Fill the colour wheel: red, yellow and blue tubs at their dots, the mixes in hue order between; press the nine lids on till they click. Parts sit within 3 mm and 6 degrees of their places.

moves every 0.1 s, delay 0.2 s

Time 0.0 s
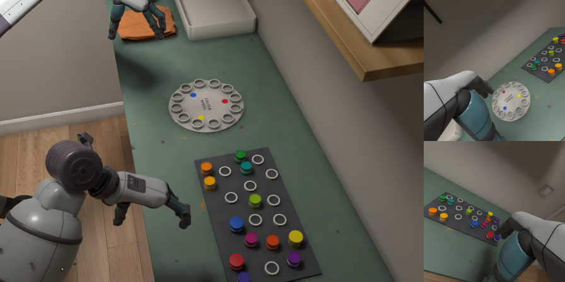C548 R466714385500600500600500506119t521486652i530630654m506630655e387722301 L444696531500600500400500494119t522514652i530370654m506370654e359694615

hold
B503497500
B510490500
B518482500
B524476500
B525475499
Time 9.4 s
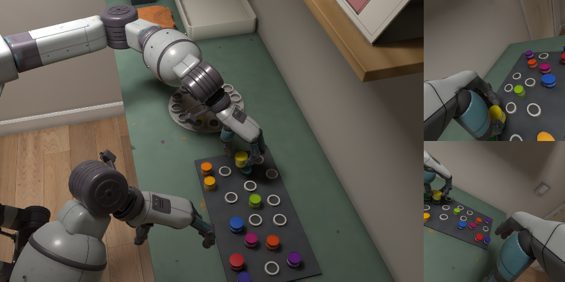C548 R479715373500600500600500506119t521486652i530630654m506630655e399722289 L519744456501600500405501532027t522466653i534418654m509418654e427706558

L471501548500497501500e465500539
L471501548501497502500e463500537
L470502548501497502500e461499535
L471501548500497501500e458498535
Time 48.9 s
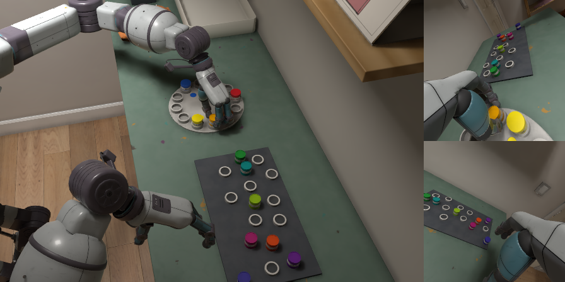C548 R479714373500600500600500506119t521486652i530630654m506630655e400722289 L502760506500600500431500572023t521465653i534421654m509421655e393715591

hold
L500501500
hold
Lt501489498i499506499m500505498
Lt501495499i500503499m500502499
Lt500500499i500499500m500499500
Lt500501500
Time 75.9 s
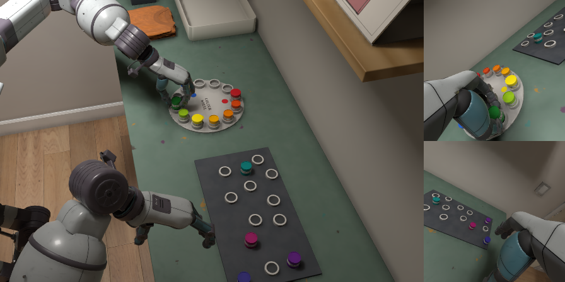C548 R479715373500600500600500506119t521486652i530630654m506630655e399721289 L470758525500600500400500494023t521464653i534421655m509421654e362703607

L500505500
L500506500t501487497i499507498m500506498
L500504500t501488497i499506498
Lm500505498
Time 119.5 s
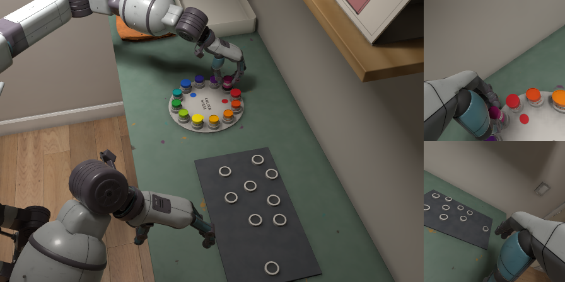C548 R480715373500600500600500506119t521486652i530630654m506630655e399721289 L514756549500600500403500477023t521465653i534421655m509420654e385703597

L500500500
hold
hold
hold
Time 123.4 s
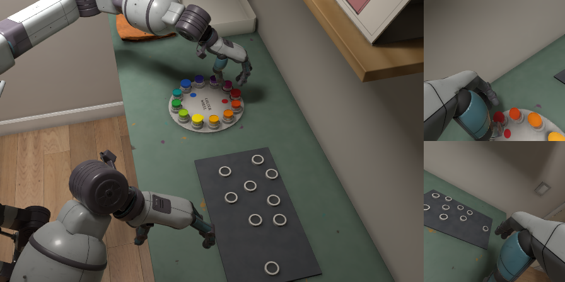C548 R480715373500600500600501506119t521486652i530630654m506630655e400722289 L516742530500600500403500477037t521471653i533413655m509413654e395699591

L501500495
hold
hold
hold
Lt500505501i500494502m499505498
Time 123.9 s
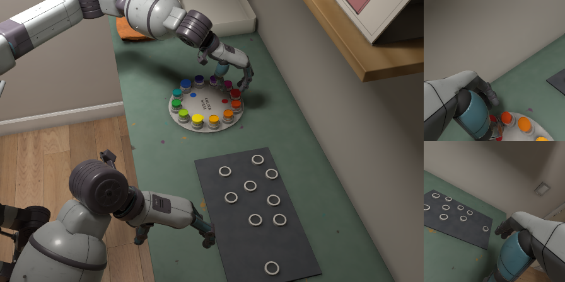C548 R479714373500600500600500506119t521486652i530630654m506630655e400722289 L517742525500600500403500477037t521471653i533413655m509413654e399699588

Lt500518502i497480503m498520484
Lt500529502i495467501m498532460
Lt501533499i492467497m500524454
Lt501527496i493478495m501510463
Lt500515496i493490496m501502477
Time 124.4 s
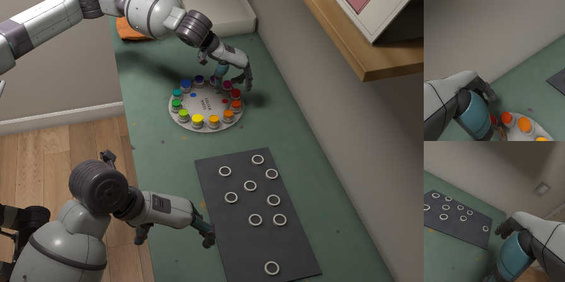C548 R479714373500600500600500506119t521486652i530630654m506630655e400722289 L517742525500600500403500477059t521493656i530386657m507441626e399699588

hold
Lm500501494
hold
hold
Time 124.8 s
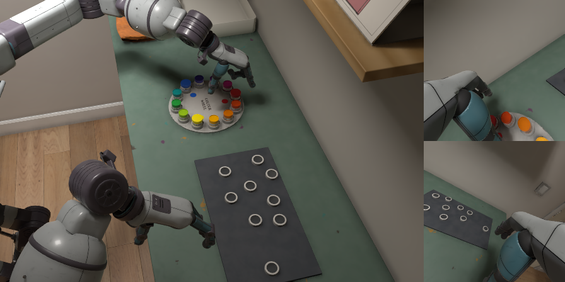C548 R479715373500600500600500506119t521486652i530630654m506630655e400722289 L517742525500600500403500477082t521513652i522375654m508446594e399699588

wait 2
L501501496500501500500t500492502i500503501
L503503491500502500500t500489502i500506501
L505505486500502500500t500486501i500509500
L506506483500503500500t500488500i500510499
L507506480500504500500t500490500i500509499e511500491
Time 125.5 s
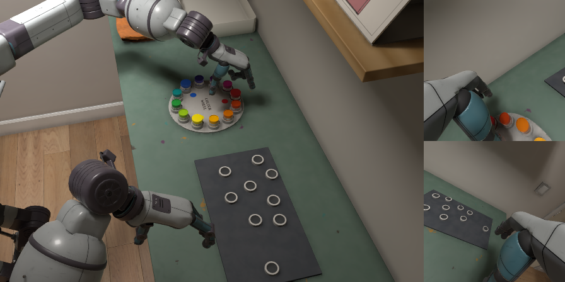C548 R479714373500600500600500506119t521486652i530630654m506630655e400722289 L517742523500600500402500478075t521507653i522378655m508446593e400699588

L507507479500504500500t500490500i500509500e512500490
L507507479500504499500t500491498i500510497e510502491
L507507478500504499500t501490492i501510492e511503490
L508506478500503500500t502489485i502510486
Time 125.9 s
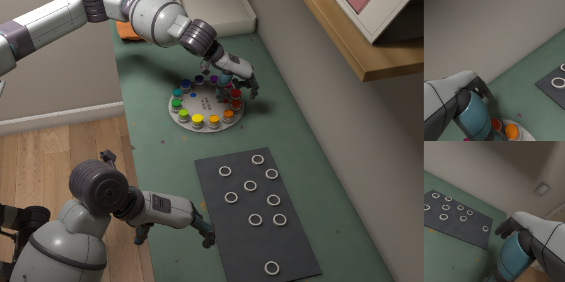C548 R479714373500600500600500506119t521486652i530630654m506630655e400721289 L520745515500600500401500483054t522493653i522391654m508446593e405700584

L508508478500504500500t502490482i502509484
L508507478500504499500t501495490i501503492
L507506479500504499500t501496494i501503495
L507506479499504500500t500496497i499500502
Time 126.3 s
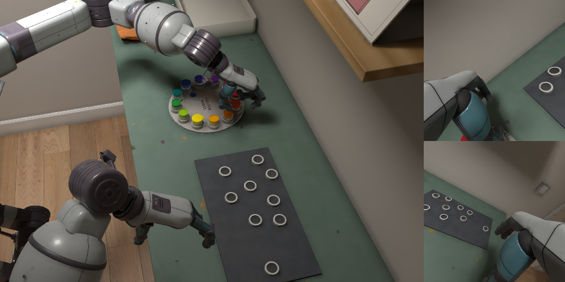C548 R479715373500600500600500506119t521486652i530630654m506630655e399721289 L523748505500600500401500489032t524479639i524406640m508446593e410701579

L507507478499504500500t500492497i500504501m500500497e512501488
L507508478500504499500t500500499i501502498m501500500
L508507478500504499500t500500502i501503498m500500499
L508506478500504500500t501495499i502508495m500500497
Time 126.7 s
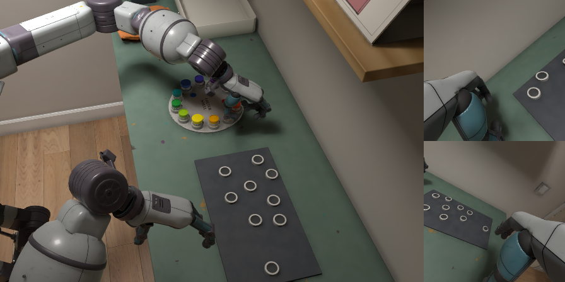C548 R479714373500600500600500506119t521486652i530630654m506630655e399721289 L527751496500600500400500495025t524473633i524408638m508446592e415703574

L507507479500504500500t500502500i500499499m500500501
L507508478500504499500
L508508478500503499500e510502486
L507507478500504499500e510501486
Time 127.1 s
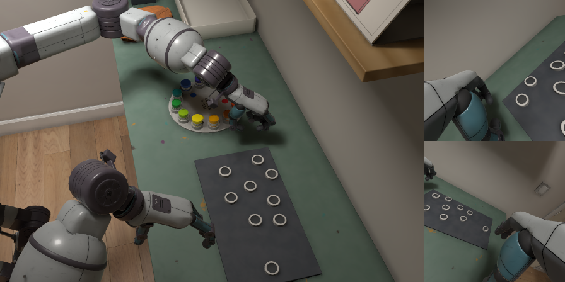C548 R479714373500600500600500506119t521486652i530630654m506630655e400722289 L530754486500600500400500501019t524470633i526414634m508446590e420705568

L507507479500504499500e510502486
L507510480500504500500
L507510480500504500500
L505511485
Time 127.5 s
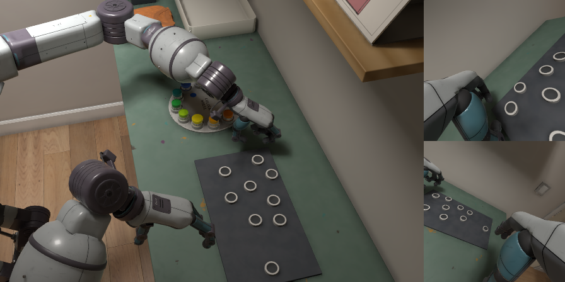C548 R479715373500600500600500506119t521486652i530630654m506630655e399721289 L533757477501600500400501507026t524475633i525409635m509446593e425706561

L503512490499502499500
L501510496
L500507500
L500503501500500500500
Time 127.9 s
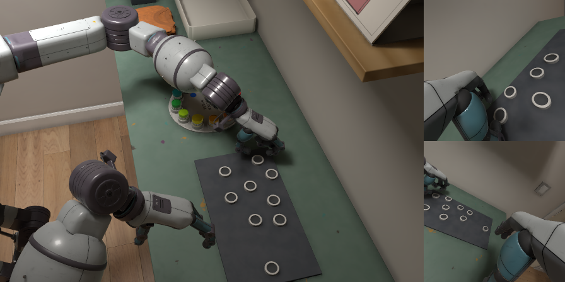C548 R480715373500600500600500506119t521486652i530630654m506630655e399721289 L535762470501600500401501511026t524475633i525409635m509446593e428708557

hold
hold
L500506500
L501511500
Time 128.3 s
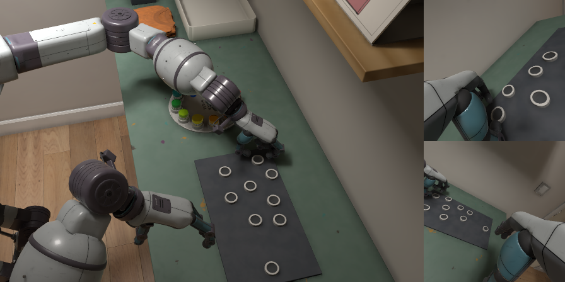C548 R479715373500600500600500506119t521486652i530630654m506630655e399721289 L535764470502600500401502511026t524475633i525409635m509446593e428710557

L501512500
L500508500
L499504500
L500501500
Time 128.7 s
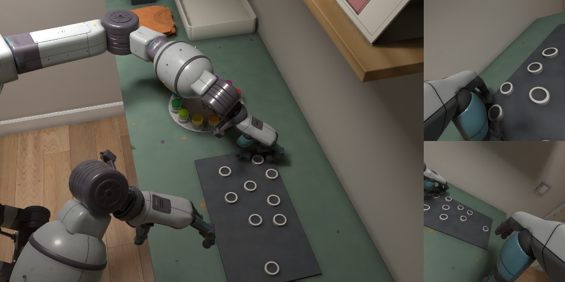C548 R480715373500600500600500506119t521486652i530630654m506630655e399721289 L536768470501600500401501511026t524475633i525409635m509446593e428712556

hold
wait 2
L500502500
L500503500
L500504500
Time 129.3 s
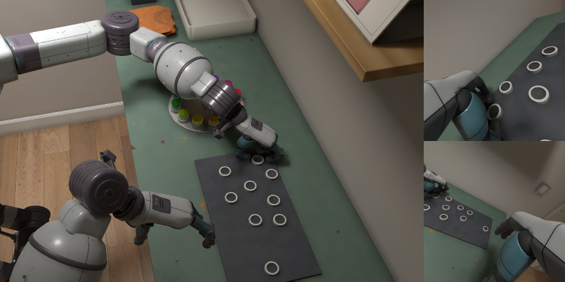C548 R479715373500600500600500506119t521486652i530630654m506630655e399721289 L536769470502600500401502511026t524475633i525409635m509446593e427712556

L500504500
L500505500
hold
L500505500t500499501
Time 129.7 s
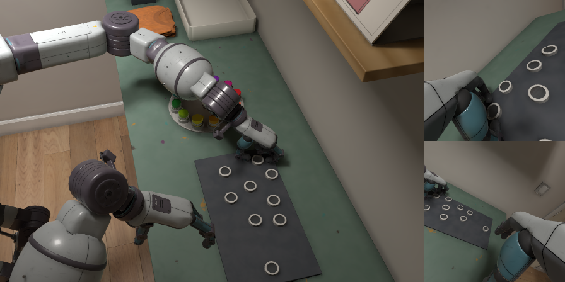C548 R479714373500600500600500506119t521486652i530630654m506630655e399721289 L536770470502600499401502511026t524475633i525409634m509446593e427713556

Li500501501
Lt500495501i500504501
L500506500t500495500
Li500505500
Lt500496500i500505500
hold
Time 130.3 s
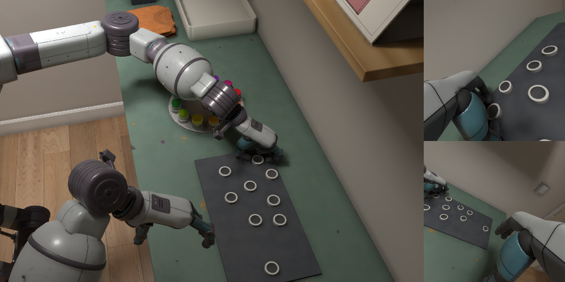C548 R479714373500600500600500506119t521486652i530630654m506630655e399721289 L536770470502600499401502511023t524473633i525411635m509446593e427713556

Li500505500
L499505501t500498500i500505500
Lt500497500
L500506500t501498499i501503499m500500499
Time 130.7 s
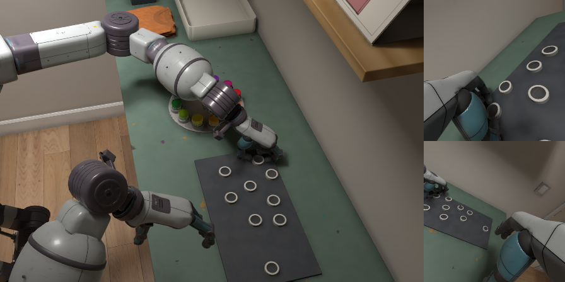C548 R479714373500600500600500506119t521486652i530630654m506630655e399721289 L536770470502600499401502511019t524470633i525414635m509446593e427713556

Lt501493497i501507497m500500496
Lt501489496i502511496
Lt501490497m500500496
Lt501489498i502511497m500500496
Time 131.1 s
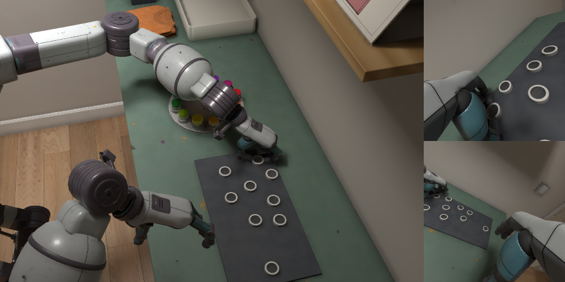C548 R479714373500600500600500506119t521486652i530630654m506630655e399721289 L536770470502600499401502511017t524469632i526416634m509446592e427713556

Lm500500496
Lt501489497m500500496
Lm500500496
L500503500
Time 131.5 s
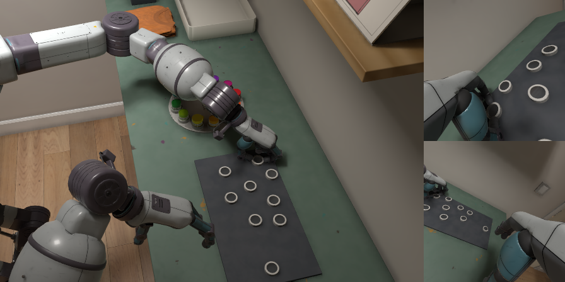C548 R479714373500600500600500506119t521486652i530630654m506630655e399721289 L536770470502600499401502511016t524468632i526417634m509446586e427713556

L500497500m500500496
L500489501
L499478504t501491497i501510497m500499497
L497471510500499500500t501495498i501506498
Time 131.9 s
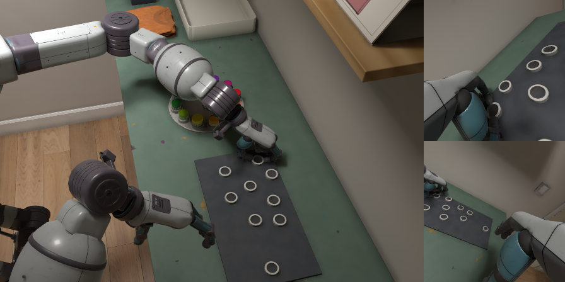C548 R479715373500600500600500506119t521486652i530630654m506630655e399721289 L536769470501600499401501511015t524467633i526417634m509446582e427713556

L493473522500498500500t501496499i501505499m500498498e491485516
L491479533i501505499m500499499e485486524
L489487540500498500500i500506498
L489493543t500494498i500508497
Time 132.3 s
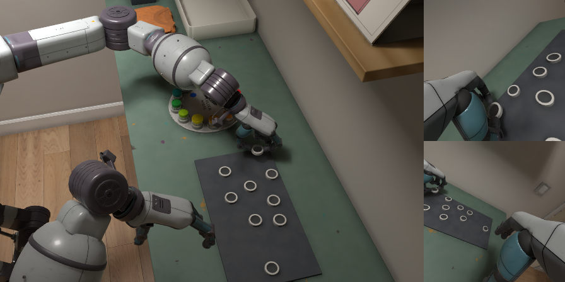C548 R479714373500600500600500506119t521486652i530630654m506630655e399721289 L534759475502600500401502510016t525467633i526416635m509444579e425708560

L489498544500498501500t500495498i501506498
L488500543t500496498e476498526
L488501543500498501500e476496525
L488499543500498500500
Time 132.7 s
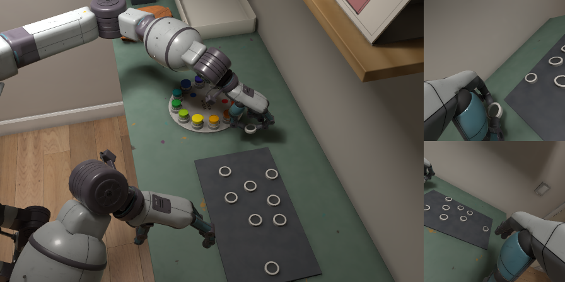C548 R479714373500600500600500506119t521486652i530630654m506630655e400722289 L530755493502600500400502507017t524468633i526417635m509444578e416707572

L488501543
L489502543500498500500
L489504539e478499518
L491506532500499501500e482498514
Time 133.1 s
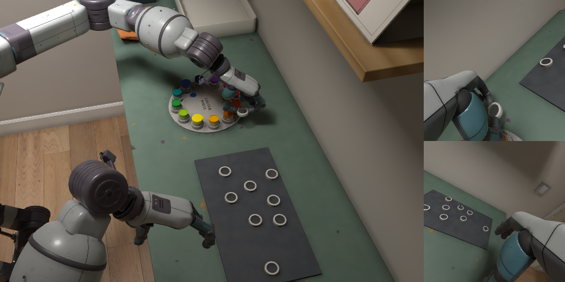C548 R479714373500600500600500506119t521486652i530630654m506630655e399721289 L524755511502600500400502505017t524468633i526416635m509444578e405706583

L495508520
L498509509
L500507503
L500503500
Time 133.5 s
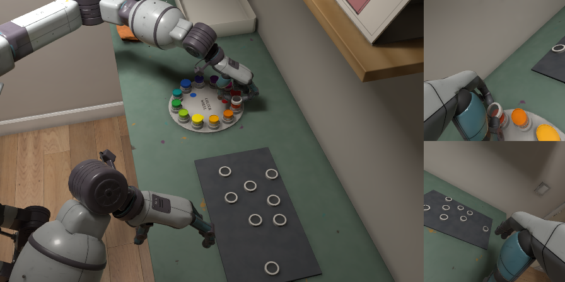C548 R479714373500600500600500506119t521486652i530630654m506630655e399721289 L521757525502600500400502503017t524468633i526416635m509444578e397706590

hold
hold
hold
L500502501
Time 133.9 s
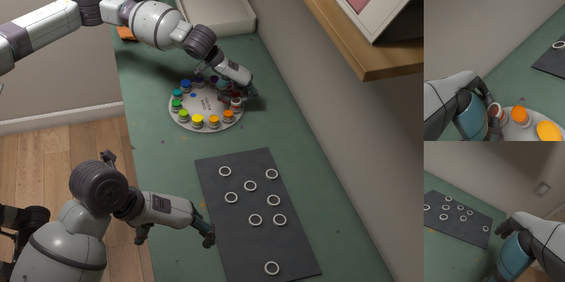C548 R479715373500600500600500506119t521486652i530630654m506630655e399721289 L520759526501600500400501503017t524468633i526416635m509444578e396707590

L500503502
L500504502
L500504501
hold
